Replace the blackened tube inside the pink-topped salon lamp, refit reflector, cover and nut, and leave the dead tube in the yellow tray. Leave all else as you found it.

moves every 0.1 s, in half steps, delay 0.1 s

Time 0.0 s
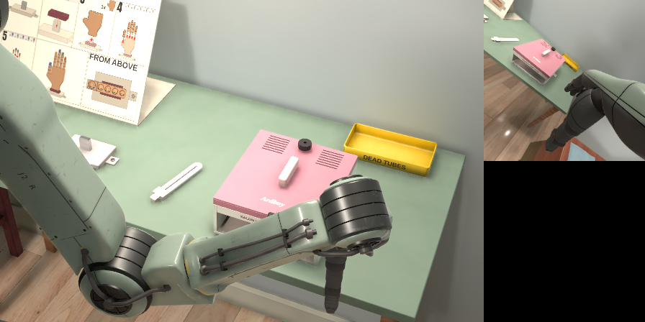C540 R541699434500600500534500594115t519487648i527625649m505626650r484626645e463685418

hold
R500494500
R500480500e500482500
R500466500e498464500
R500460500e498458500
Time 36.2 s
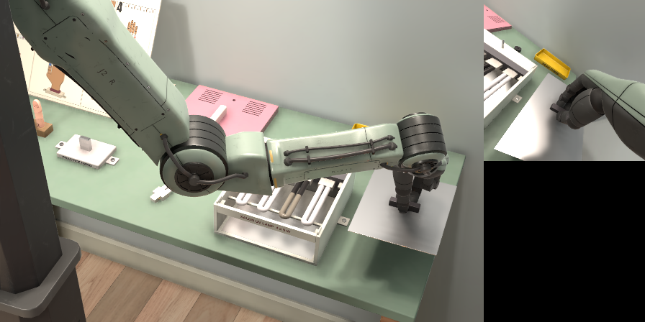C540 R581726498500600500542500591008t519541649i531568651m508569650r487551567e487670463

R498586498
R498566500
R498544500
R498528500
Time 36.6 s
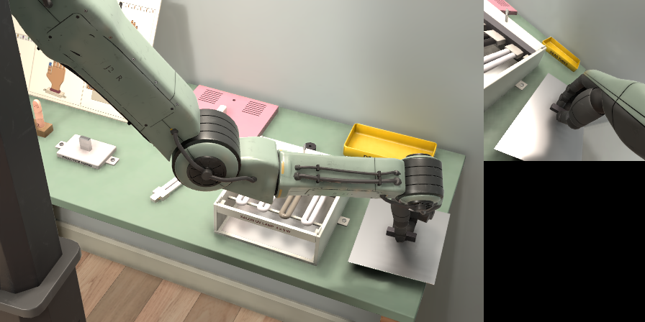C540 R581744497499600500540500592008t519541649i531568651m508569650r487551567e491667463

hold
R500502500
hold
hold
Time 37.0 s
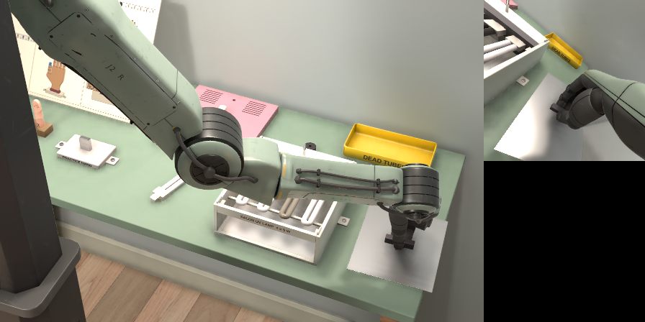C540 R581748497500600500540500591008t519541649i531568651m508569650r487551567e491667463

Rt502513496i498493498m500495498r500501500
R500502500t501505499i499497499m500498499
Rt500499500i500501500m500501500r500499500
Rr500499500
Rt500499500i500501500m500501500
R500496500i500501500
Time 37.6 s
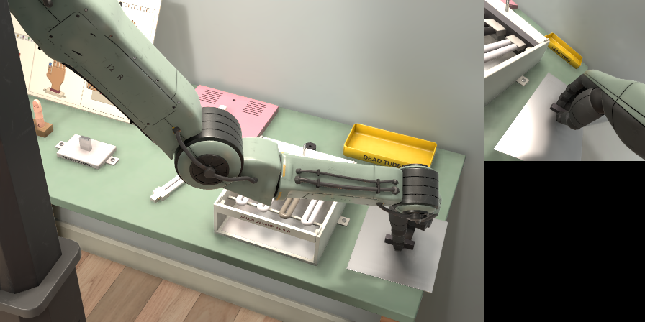C540 R581748497500600500540500591011t519540649i531569651m508571650r487550567e491667463

R498476500t500498500i500503500m500503500
R498454500t500494499i500507499m500506499r500499503
R498448500t501491500i500511500m500509500r500499506
R500454500t501490500i500512500m500511500r500500508
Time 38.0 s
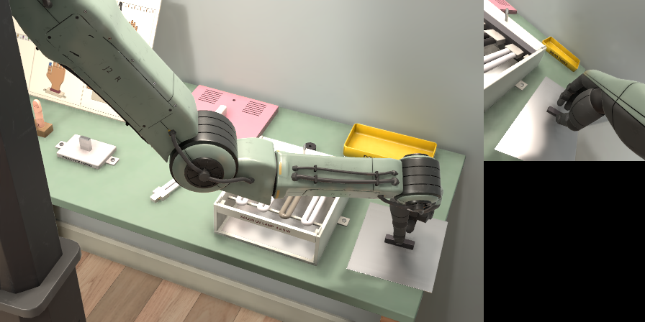C540 R581741497500600500541500591019t519536649i531574650m508575650r487550569e489668463

R500474500m500507500r500499507
Rt500497500r500499506
Rr500499504
hold
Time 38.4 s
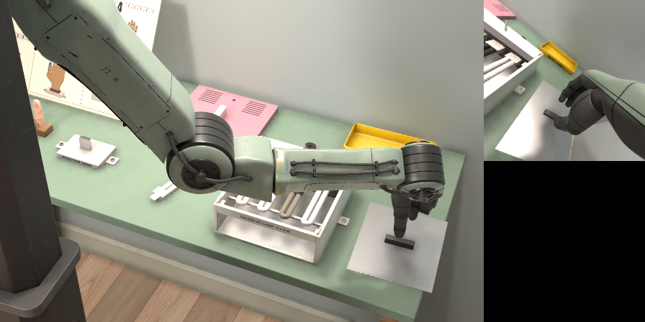C540 R581737497500600500541500591036t519528649i531584650m508583650r487548578e488669463

hold
Rt500496501i499506501m500496498
Rt500484502i496519502m499481484
Rt500469501i494532500m499473464
Rt500465498i490532497m500476453
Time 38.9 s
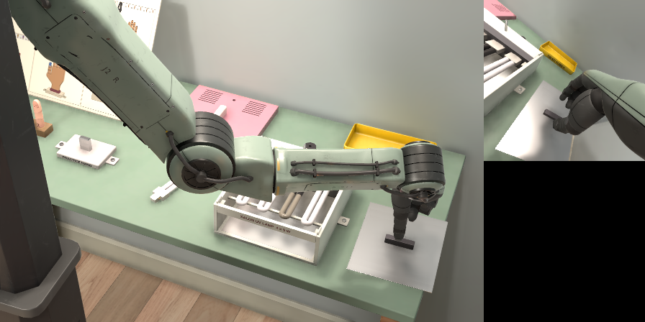C540 R581737497500600500540500591045t519519650i529596652m507571640r487548579e488669463

Rt500473497i493523496m501487461
Ri495511497
Rm501497491
Rm500500494
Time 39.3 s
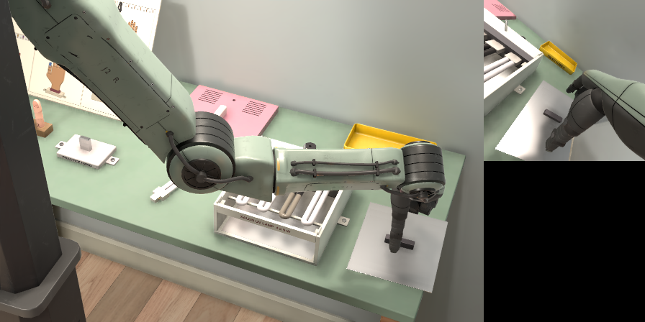C540 R581737497500600500541500591082t519487648i520625648m508552595r487548579e488669463

R500496500t500501500i499498500
R500474500500504500500t500505501i499496501
R498454500500510500500t500508501i499493501
R489450506500520500500t500510501i500494500
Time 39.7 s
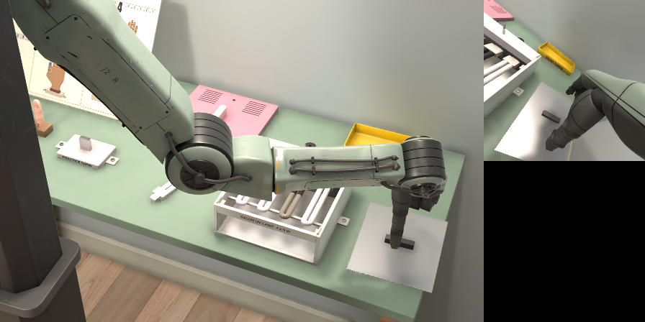C540 R581733497500600500543500590076t519490648i519618650m508552590r487548579e488669463

R478456510500530500500t500511500i500493499
R470462512500534500500t500511500
R468466514502534500500t500511500i500494499
R465472517502534500500t500511500i500493500
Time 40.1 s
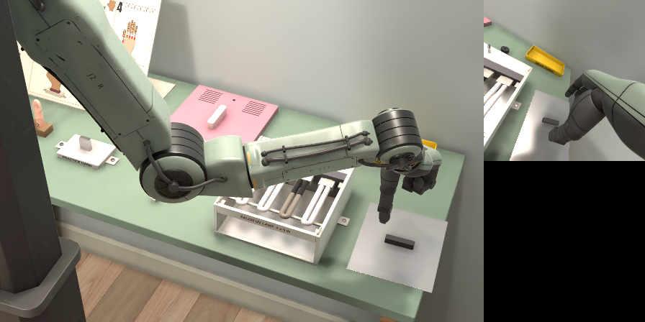C540 R576723499500600500562499578058t519503649i519610650m508552590r487548579e478675464

R463480517500534498500t500511500i500490500
R459488518500534498500t500511500i500489500
R455492521502534500500t500510500i500489500
R455496521502534500500t500510500i500489500
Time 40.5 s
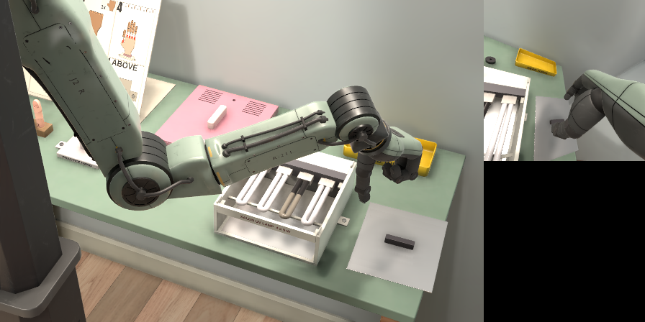C540 R569719503502600501579498561042t519515649i519600650m508552590r487548579e464680466

R455500519500534500500t500509500i500489500
R453502519500534500500t500509500i500489500
R453500521500532500500t500509500i501489500
R454500523500532500500t500509500i500495500
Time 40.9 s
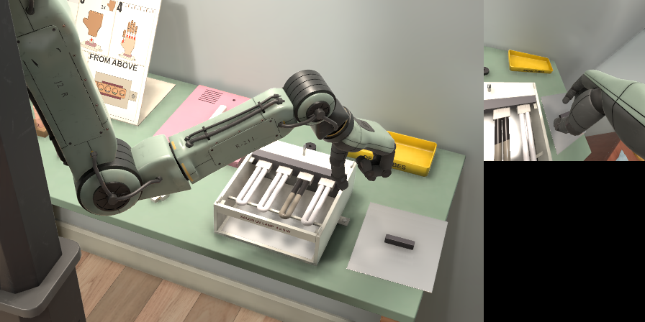C540 R558719507502600501592497538024t519526649i520587650m508552589r487548579e451683466

R453500521500534498500t500503500i500494500
R453500521500534498500t500503500i500496500
R453502521500534500500
R455500521500534500500t500508498i501492498m500500498r500500498
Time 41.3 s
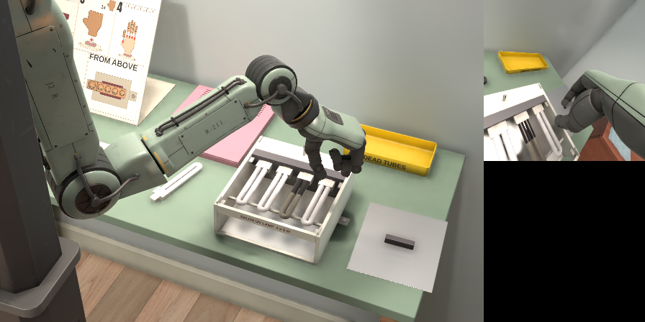C540 R547719512504600500599496510013t519533649i520578650m508552589r487548579e442685465

R455500521500534500500t500502500i500499500m500501500r500500501
R457504521500534500500r500500501
R459508518500534500500
R468516514500534500500m500500501
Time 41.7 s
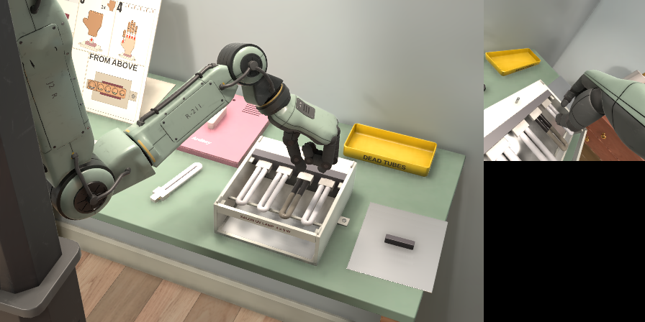C540 R537719517505600499598495483009t519536649i521576650m508553589r487548580e439685465

R480526510500532500500
R491534506500526500500
R498534502500516502500
R500522500500508502500
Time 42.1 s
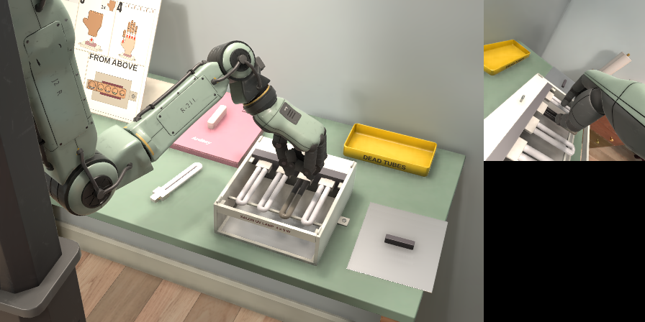C540 R533724518506600498593494463010t519536649i521577650m508553590r487548580e440685467

hold
hold
hold
R500510502
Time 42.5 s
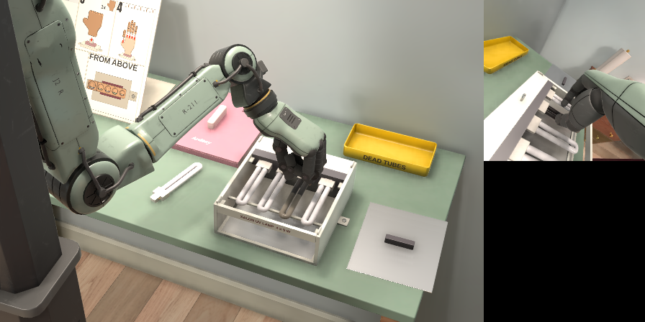C540 R533727518505600498591495459010t519536649i521577650m508553590r487548580e440685468

R500522502
R500524500
R500522500
R500518500
